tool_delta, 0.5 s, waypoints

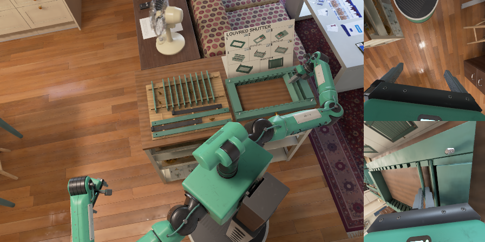R 526 1466 1003, -57 82 -10, 81 58 13, 6. L -487 1230 273, 0 100 0, -30 0 -95, 110. Base. Camera 1504, -9 88 46, 100 10 0

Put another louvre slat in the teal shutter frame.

R500500500500500500512 L500500500 B500500500
